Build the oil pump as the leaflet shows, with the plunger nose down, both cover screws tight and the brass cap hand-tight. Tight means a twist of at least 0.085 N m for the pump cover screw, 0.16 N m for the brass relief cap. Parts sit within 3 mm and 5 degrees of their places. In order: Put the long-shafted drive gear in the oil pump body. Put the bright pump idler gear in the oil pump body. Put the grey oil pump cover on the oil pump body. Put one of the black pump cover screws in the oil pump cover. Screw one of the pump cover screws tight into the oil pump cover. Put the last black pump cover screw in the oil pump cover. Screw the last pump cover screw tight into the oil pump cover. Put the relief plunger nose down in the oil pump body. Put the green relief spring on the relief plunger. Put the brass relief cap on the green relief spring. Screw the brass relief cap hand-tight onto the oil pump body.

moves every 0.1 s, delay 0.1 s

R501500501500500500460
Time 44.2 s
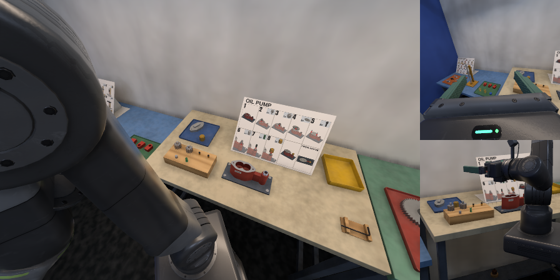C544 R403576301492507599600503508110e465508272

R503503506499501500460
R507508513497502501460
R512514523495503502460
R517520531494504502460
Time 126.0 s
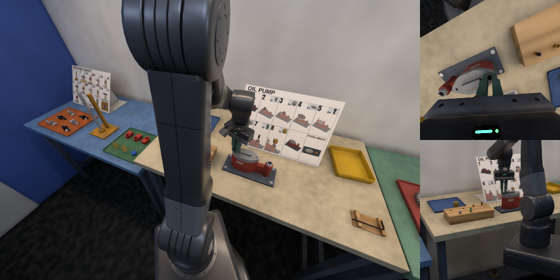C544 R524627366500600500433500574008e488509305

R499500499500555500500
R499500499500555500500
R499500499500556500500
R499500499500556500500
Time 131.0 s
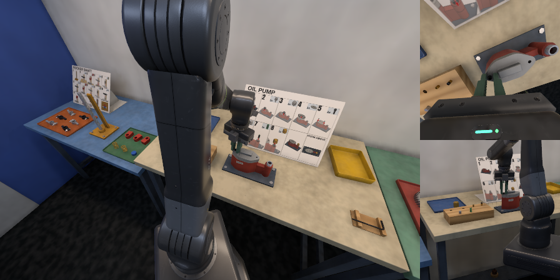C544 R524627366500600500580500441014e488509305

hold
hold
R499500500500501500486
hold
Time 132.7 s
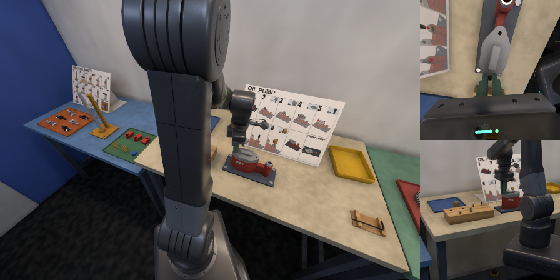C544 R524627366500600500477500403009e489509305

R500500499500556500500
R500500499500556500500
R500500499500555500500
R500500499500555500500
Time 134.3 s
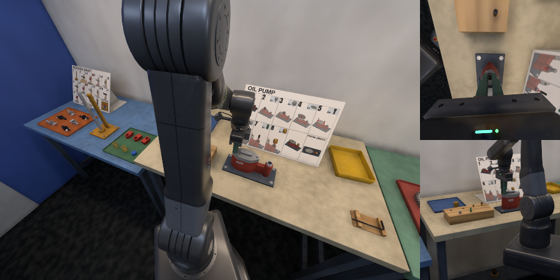C544 R524628366500600500540500592009e489509305

R500500499500555500500
R500500499500555500500
R500500499500556500500
R500500499500552500500
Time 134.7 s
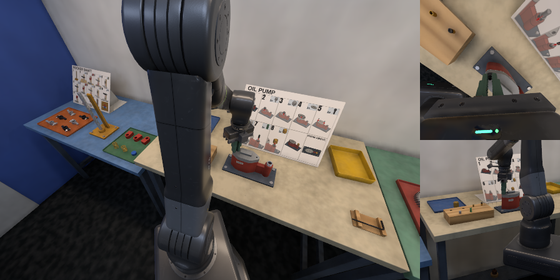C544 R524628366500600500594500533009e488509305

R500500499500533500500
hold
R500500499500502500500
hold
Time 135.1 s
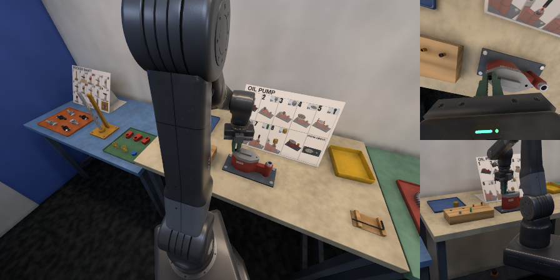C544 R524628366500600500600500493009e488509305

R500500499500500500514
R500500499500499500505
hold
hold
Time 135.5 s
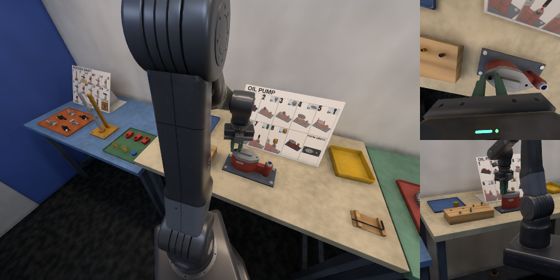C544 R524628366500600501600500494022e489509305

hold
hold
R500500500500496500500
R499500500500477500500
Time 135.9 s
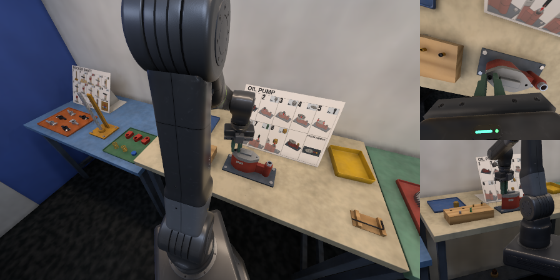C544 R524628366500600500600500494014e488509305

R499500500500456500500
R499500500500446500500
R500500500500444500500
R500500499500444500500
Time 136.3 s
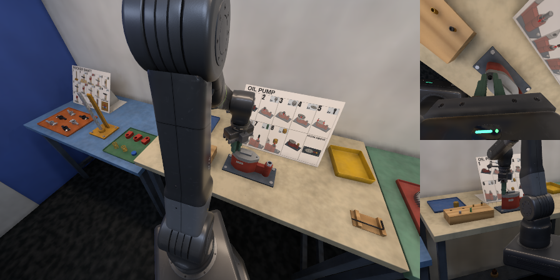C544 R524628366500600500577500563014e488509306

R500500500500444500500
R499500500500445500500
R499500500500445500500
R499500499500444500500
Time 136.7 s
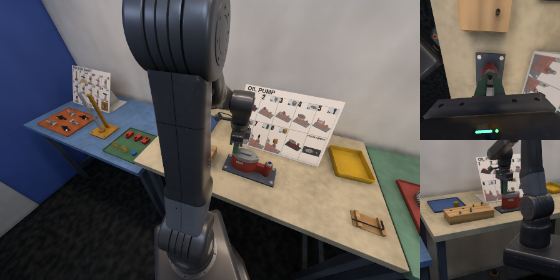C544 R524628366500600500506500600014e488509306

R499500499500444500500
R499500500500444500500
R500500500500444500500
R500500500500444500500
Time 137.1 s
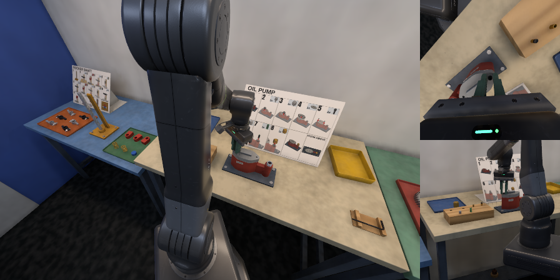C544 R524627366500600500430500572014e488509305

R500500499500444500500
R499500499500444500500
R500500500500444500500
R500500500500444499500
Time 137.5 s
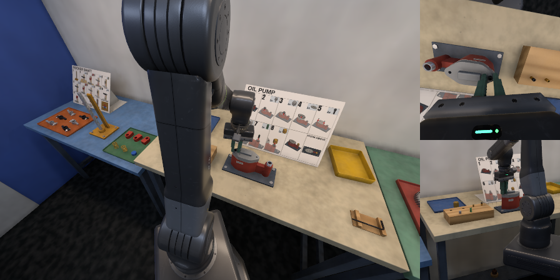C544 R524628366500600500400500507014e488509305

R500500500500445499500
R499500499500445500500
R499500499500444500500
R499500499500444500500
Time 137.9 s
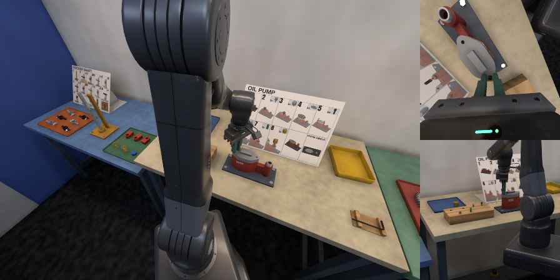C544 R524628366500600500427500431014e488509305

R500500500500444500500
R500500500500444500500
R500500500500444500500
R499500499500444500500
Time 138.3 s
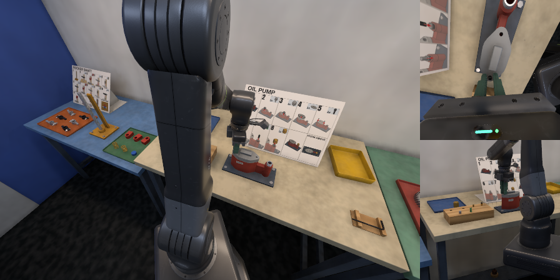C544 R524628366500600500502500400014e488509306

R499500499500445500500
R499500499500445500500
R500500500500448500500
R500500500500467500500
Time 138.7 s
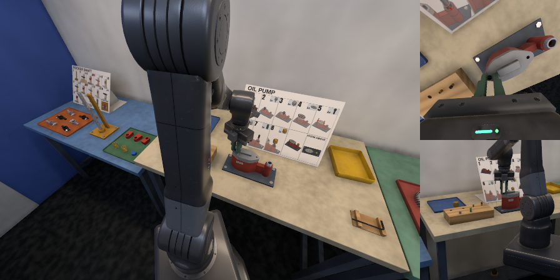C544 R524628366500600500575500433014e488509305

R500500500500488500500
hold
hold
R499500499500500500486
hold
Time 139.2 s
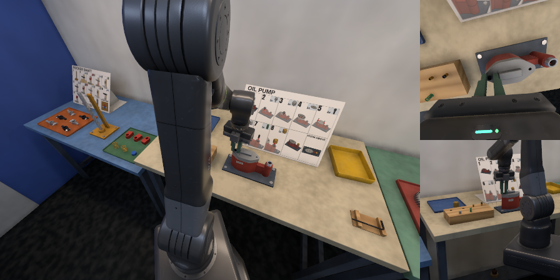C544 R524628366500600500586500449014e488509306

hold
hold
R500500499500504500500
R500500499500523500500
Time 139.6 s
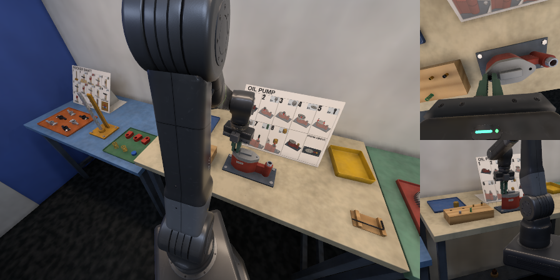C544 R524628366500600500586500449008e488509305

R500500499500544500500
R500500499500554500500
R500500499500555500500
R500500499500556500500
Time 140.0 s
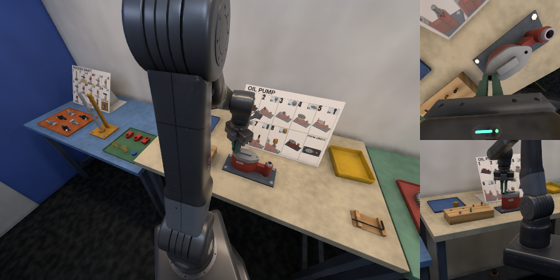C544 R524628366500600500539500408008e489509305

R500500499500556500500
R500500499500556500500
R500500499500556500500
R500500499500556500500
